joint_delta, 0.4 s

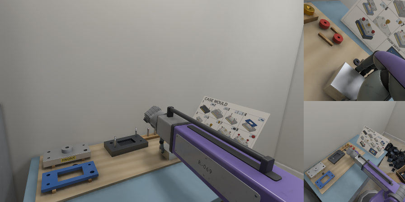R joints -10 92 93 -36 -87 83, 662 1 45, 0 1 -100, 30 -96 -1, 51, tips 16 13 123, 20 80 123, 4 80 123, -13 80 119, -28 79 107. Torso joints 590. Base. Camera -62 308 473, 94 -27 -23, -27 -96 4

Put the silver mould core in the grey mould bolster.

R491537506501483460486t503542484i500473495m500486497r501493499l500499500 B500500500
